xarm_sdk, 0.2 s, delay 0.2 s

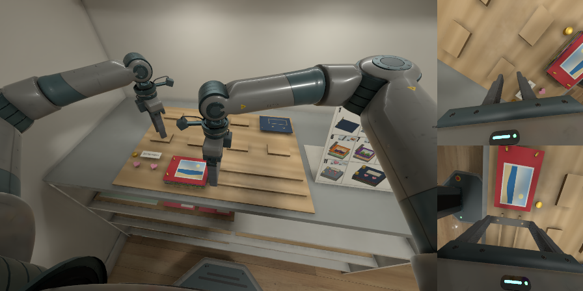R 450 69 72, 0 -1 -100, 100 0 0, 109. L 593 327 73, -1 -1 -100, -69 -72 2, 39. Base. Head 9 47. Camera 134 14 529, 67 10 -73, 15 -99 0
right.set_servo_cartesian([449.7, 68.6, 72.1, -179.8, 0.7, 90.1])
right.set_gripper_position(726)
left.set_servo_cartesian([593.1, 327.2, 73.0, 179.1, -0.1, -43.7])
left.set_gripper_position(257)
base.move(0.0, 0.0, 0.0)
head.move(8.6, 46.9)

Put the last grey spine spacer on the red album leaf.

right.set_servo_cartesian([452.6, 195.4, 79.1, -180.3, 0.0, 90.0])
right.set_gripper_position(667)
left.set_servo_cartesian([645.6, 361.3, 62.1, 180.0, -0.3, -16.7])
base.move(0.0, -0.1, 0.0)
